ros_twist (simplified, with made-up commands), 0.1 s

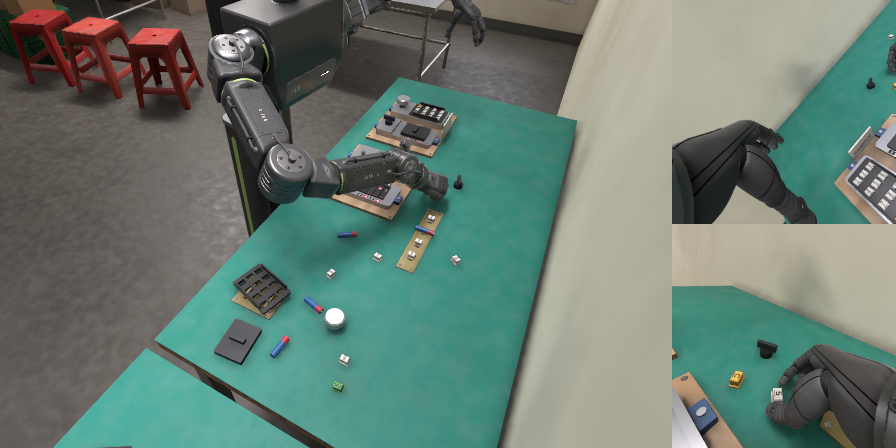R 494 64 23, -22 44 -87, 88 47 1, 15, tips 13 20 104, 13 58 105, 5 37 62, -8 35 54, -18 33 49. L 328 465 264, 0 0 -100, -100 0 0, 81, tips 13 10 103, 18 -89 104, 3 -90 105, -11 -90 102, -24 -88 86. Base. Camera 811 -768 763, -43 55 -72, 79 62 0

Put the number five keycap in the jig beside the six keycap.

right_twist: {linear: {x: 0.002, y: -0.003, z: 0.008}, angular: {x: -0.28, y: -0.08, z: -0.63}}
right_gripper: {position: 0.015}
right_thumb: {thumb_x: 0.000, thumb_y: 0.000, thumb_z: 0.000}
right_index: {index_x: 0.000, index_y: 0.000, index_z: 0.000}
right_middle: {middle_x: 0.000, middle_y: 0.000, middle_z: 0.000}
right_ring: {ring_x: 0.000, ring_y: 0.000, ring_z: 0.000}
right_little: {little_x: 0.000, little_y: 0.000, little_z: 0.000}
left_twist: {linear: {x: 0.000, y: 0.000, z: 0.000}, angular: {x: 0.00, y: 0.00, z: 0.00}}
left_gripper: {position: 0.081}
left_thumb: {thumb_x: 0.000, thumb_y: 0.000, thumb_z: 0.000}
left_index: {index_x: 0.000, index_y: 0.000, index_z: 0.000}
left_middle: {middle_x: 0.000, middle_y: 0.000, middle_z: 0.000}
left_ring: {ring_x: 0.000, ring_y: 0.000, ring_z: 0.000}
left_little: {little_x: 0.000, little_y: 0.000, little_z: 0.000}
cmd_vel: {linear: {x: 0.000, y: 0.000}, angular: {z: 0.00}}
